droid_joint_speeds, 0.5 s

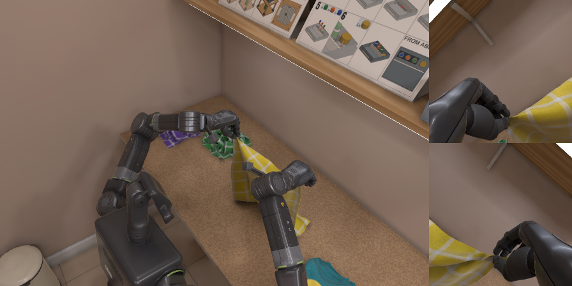R joints 136 50 -78 104 74 -82 50, 532 -204 408, 45 4 -89, 89 8 45, 0, tips 17 44 122, 22 59 125, 4 58 125, -12 54 122, -28 56 109. L joints 128 33 -67 101 64 -93 59, 532 99 408, 45 -4 -89, -89 7 -45, 0, tips 15 -36 124, 22 -48 125, 4 -46 125, -13 -47 122, -27 -49 109. Torso joints 184. Base. Camera -124 -640 1239, 45 60 -66, 79 -61 -2

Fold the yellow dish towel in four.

[-0.03, 0.22, 0.02, 0.48, 0.16, -0.16, 0.23, 1.00, 0.000, 0.000, 0.000, 0.000, 0.000, 0.000, 0.000, 0.000, 0.000, 0.000, 0.000, 0.000, 0.000, 0.000, 0.000, -0.10, 0.11, 0.05, 0.47, 0.19, -0.23, 0.33, 1.00, 0.000, 0.000, 0.000, 0.000, 0.000, 0.000, 0.000, 0.000, 0.000, 0.000, 0.000, 0.000, 0.000, 0.000, 0.000, 0.001, 0.000, 0.000, 0.000]
